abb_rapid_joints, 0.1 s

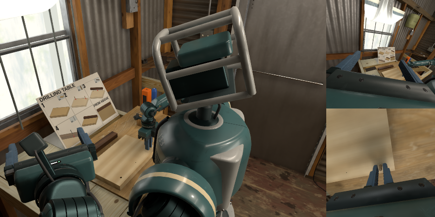R joints 82 83 -109 126 -107 70 59, 310 -342 940, 0 0 -100, -21 -98 0, 14. L joints 42 48 41 142 -76 91 21, 292 251 1405, 73 -68 -7, -68 -73 -1, 110. Torso joints 496. Base. Camera -23 541 1702, 25 -83 -50, -95 -30 3
T_ROB_R: MoveAbsJ [82.5,82.7,-108.9,126.4,-106.8,69.7,59.0], vmax, fine, tool0;
T_ROB_R: g_MoveTo 14.1;
T_ROB_L: MoveAbsJ [42.1,47.7,41.4,141.8,-76.3,90.8,20.9], vmax, fine, tool0;
T_ROB_L: g_MoveTo 110.0;
Set_torso [496.3];
Set_base [0.0,0.0,0.0];

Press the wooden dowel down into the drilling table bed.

T_ROB_R: MoveAbsJ [83.8,83.8,-107.5,127.6,-105.2,71.8,58.5], vmax, fine, tool0;
T_ROB_L: MoveAbsJ [42.1,47.7,41.5,141.8,-76.3,90.9,20.9], vmax, fine, tool0;
